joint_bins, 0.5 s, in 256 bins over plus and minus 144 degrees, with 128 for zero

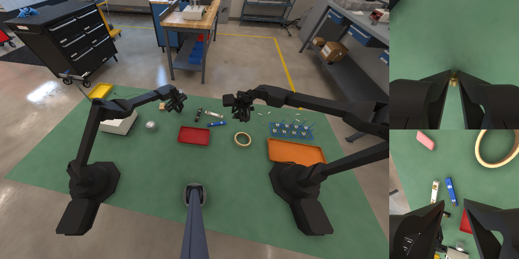R joints 41 -1 109 0 52 -50, 364 -201 995, 25 23 -94, -97 1 -26, 30. L joints 39 47 58 0 65 81, 514 103 864, 14 -10 -99, -66 73 -17, 10. Head 0 55. Camera -88 0 1508, 57 0 -82, 0 -100 0

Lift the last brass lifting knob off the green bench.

125 134 120 144 134 128 103 131 124 127 124 133 120 2 128 128
